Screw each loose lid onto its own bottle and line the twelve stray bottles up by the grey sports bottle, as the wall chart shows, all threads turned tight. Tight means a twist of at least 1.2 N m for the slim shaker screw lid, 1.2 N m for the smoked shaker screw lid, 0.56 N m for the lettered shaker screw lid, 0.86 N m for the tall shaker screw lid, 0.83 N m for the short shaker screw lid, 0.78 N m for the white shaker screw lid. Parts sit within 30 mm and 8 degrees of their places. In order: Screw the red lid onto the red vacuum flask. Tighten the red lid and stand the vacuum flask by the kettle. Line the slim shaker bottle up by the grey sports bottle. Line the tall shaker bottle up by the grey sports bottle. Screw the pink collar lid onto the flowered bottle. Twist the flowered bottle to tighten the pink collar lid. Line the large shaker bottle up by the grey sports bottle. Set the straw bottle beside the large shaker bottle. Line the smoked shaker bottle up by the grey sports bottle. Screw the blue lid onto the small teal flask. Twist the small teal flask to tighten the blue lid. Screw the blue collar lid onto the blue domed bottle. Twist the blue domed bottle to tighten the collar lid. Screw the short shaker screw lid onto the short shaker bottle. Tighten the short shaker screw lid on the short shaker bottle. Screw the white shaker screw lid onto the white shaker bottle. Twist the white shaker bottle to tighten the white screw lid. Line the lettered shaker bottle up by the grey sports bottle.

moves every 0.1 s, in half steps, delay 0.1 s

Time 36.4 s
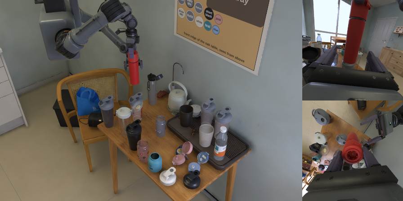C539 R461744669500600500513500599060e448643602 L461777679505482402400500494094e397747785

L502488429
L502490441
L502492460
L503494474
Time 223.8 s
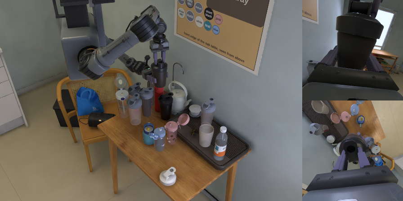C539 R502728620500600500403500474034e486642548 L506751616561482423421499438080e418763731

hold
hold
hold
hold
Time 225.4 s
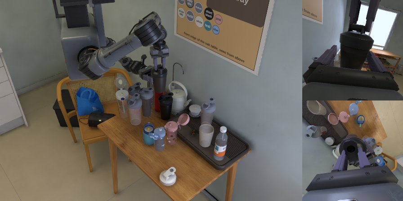C539 R502741617499600500403499477034e492650547 L499754624564483425424500435094e407759739

R502606482500502500500e532552502 L441518580502490500500
R502606482500502500500e532556504 L445520583502486500500
R504604482e529558506 L448522585500482500500
R504602482500502500500e527558506 L452524588500480500500
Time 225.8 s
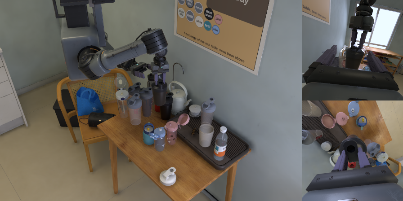C539 R503765614499600500402499479034e499662548 L486757642570483431430500429094e391747750

R502604482500504500500e525562507 L454524589500480500500
R502602482e522566511 L456522587500480500500
R501592484e518556504 L462522576500484498500
R503578486e515560499 L469518563500488498500
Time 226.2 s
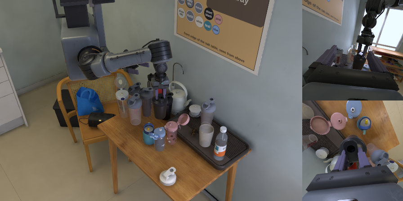C539 R503788610499600500402499480034e504676550 L476762661579484442441500419094e381734756

R502554490500502498500e510554492 L481512543
R501532494e505538493 L489508524498496500500
R502512498e502518492 L496504511
R500502498e500506500
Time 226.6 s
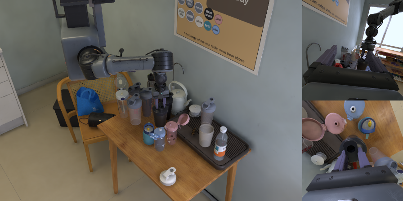C539 R503799608500600500402500481034e505685549 L471765670582483445445500417094e379730758

hold
hold
hold
hold
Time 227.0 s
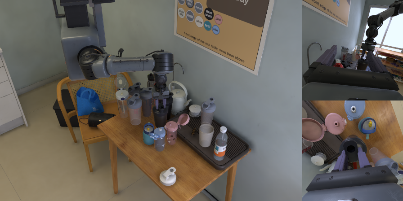C539 R503799608500600500402500481034e505685549 L472765670582483446445500417094e379730758

R500508500
R500518498500502500500e502530492
R501536496502504502500e501548484
R501550494502504502500
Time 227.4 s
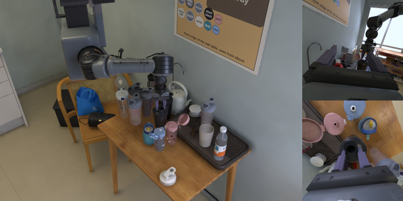C539 R504803607499600500401499483034e506691547 L472765670582483446445500417094e379730758

R501552496500504500500
R500546500
R498536500
R500526500e498530498
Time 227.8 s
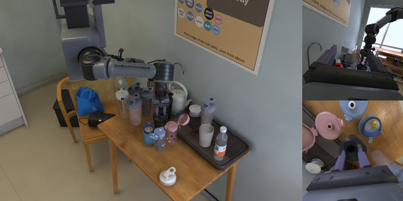C539 R503814607499600500401499485034e506698548 L472765670582483446445500417094e379730758

R500518500e498526491
R500512500e497522493
R500506500e499510496
hold
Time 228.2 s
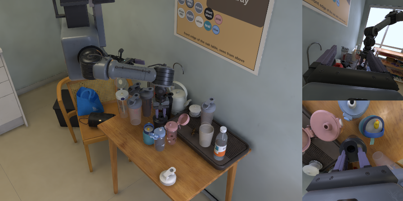C539 R503816607499600500401499485034e506703547 L472765670582483445445500417094e379730758

hold
R500502500500500498523
hold
hold
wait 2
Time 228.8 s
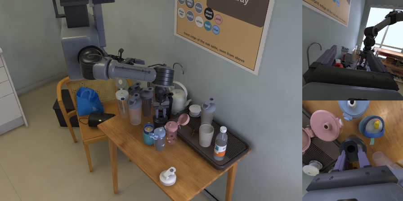C539 R504816607499600500401499485045e506703547 L472765670582483446445500417094e379730758

hold
hold
R500500500
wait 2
R500488500
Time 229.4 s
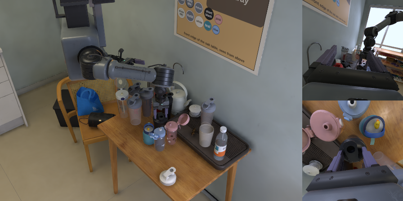C539 R504817607500600501401500485057e506703547 L472765670582483445445500417094e379730758

R500476500
R500460500
R500450498500502502500
R501454486500506502500
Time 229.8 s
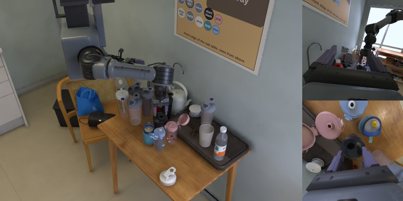C539 R503809607499600500401499485057e505698545 L472765670582483445445500417094e379730758

R504466472500508500500
R505478446500514500500
R508482422500520500500e475480422
R509482404500526500500e465482411
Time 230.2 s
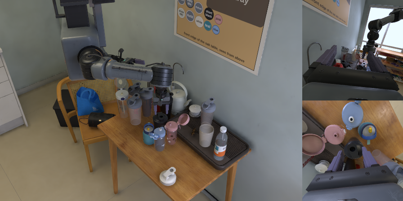C539 R505803595500600501400500496057e502694533 L472765670582483445445500417094e379730758

R513480396500530500500e454484403
R511482394500534502500e446488403
R511484396500536502500e438502404
R511490396498536500500e433514409
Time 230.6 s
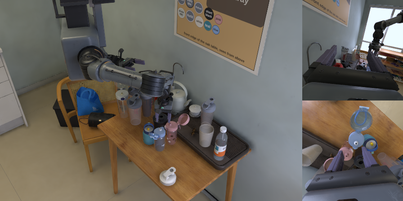C539 R507799575499600501402499518057e494691516 L472765670582483445445500417094e379730758

R510494398498536500500
R510500398498536500500
R512508398500536500500
R510520398500536500500
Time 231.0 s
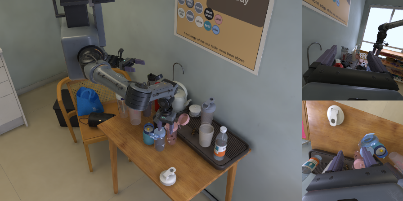C539 R510798550500600501412499547057e475694495 L472765670582483445445500417094e379730758

R510532400498534500500
R510548408498532500500
R511560416500530500500
R505568434500526500500
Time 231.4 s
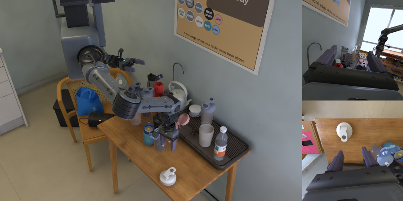C539 R513808529499600500427499568057e466699489 L472765670582483445445500417094e379730758

R504568452498520500500
R504552472498512498500
R504530489500506498500e502518502
R501514494
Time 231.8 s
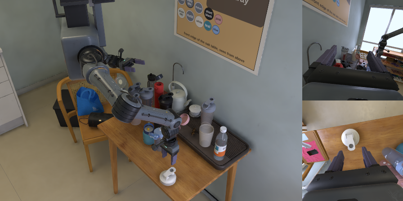C539 R513819522500600500434500575057e467702489 L472765670582483446445500417094e379730758

hold
hold
hold
hold
R500510500
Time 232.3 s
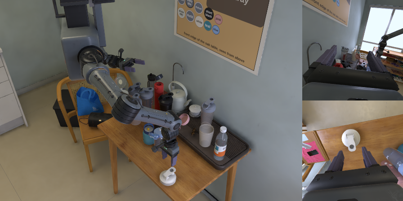C539 R513820522500600500434500575057e467703489 L472765670582483446445500417094e379730758

R500524498500502500500
R501544494
R500560492500504500500
R499566494
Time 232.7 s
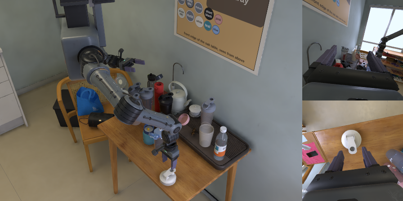C539 R514830520500600500436500577057e470707492 L472765670582483446445500417094e379730758

R501564496
R500554498
R498540500
R500528500
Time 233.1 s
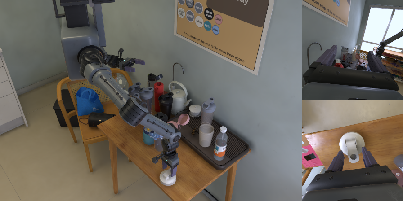C539 R514842520500600500436500577057e474713496 L472765670582483446445500417094e379730758

R500520500
R500510500
hold
hold
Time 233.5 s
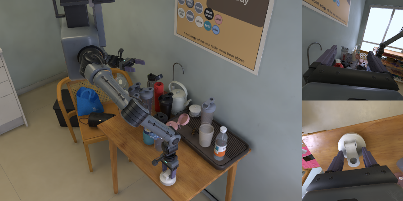C539 R514844520500600500436500577057e475715497 L472765670582483446445500417094e379730758

R500500500500500500460
R500500500500500500460
R500500500500500500460
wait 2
R500500500500500500460
R500500500500500500466
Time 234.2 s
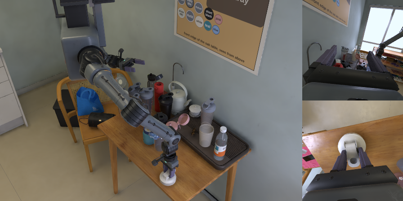C539 R514844520500600500436500577034e475715497 L472765670582483446445500417094e379730758

hold
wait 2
R500488500
R500476500
R502460498500494500500
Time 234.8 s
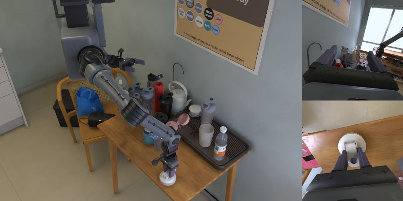C539 R513843520500600500436500577034e474713496 L472765670582483445445500417094e379730758

R504450503500486500500
R513446517500470500500
R524448533500454500500
R535446548500434500500
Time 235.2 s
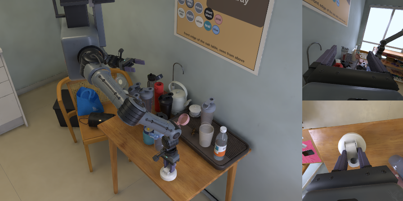C539 R515832522500600500424500565034e473708494 L471765670582483445445500417094e379730758

R540440555500418500500
R540440555500412502500
R538444553500410502500
R539448551500410500500e537470530
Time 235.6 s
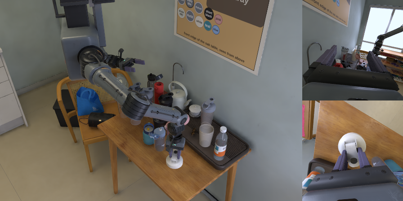C539 R524819534500600500400500508034e479703499 L472765670582483446445500417094e379730758

R537448548500408500500e536466532
R536448546500408500500e531476529
R535448548500410500500e525484527
R535448550500410500500e529480528
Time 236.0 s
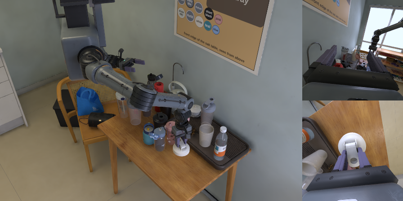C539 R532807545500600500419500442034e486697505 L472765670582483446445500417094e379730758

R536446552500410500500e531468537
R540444553500410500500 L500500500
R542440555500412500500
R540442555500424500500
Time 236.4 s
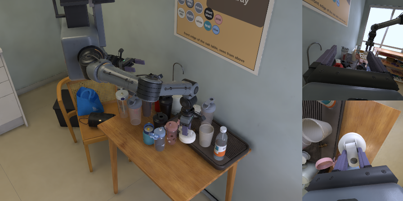C539 R540795557500600500475500403034e493690514 L472765670582483446445500417094e379730758

R535448548500438500500
R526464534500460500500
R514478521502478500500
R504490509502490500500
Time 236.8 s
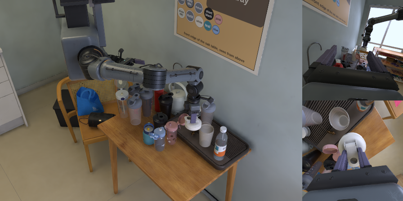C539 R546786565500600500513500401034e496686521 L472765670582483446445500417094e379730758

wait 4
R500500500
hold
hold
R512506502502500500500
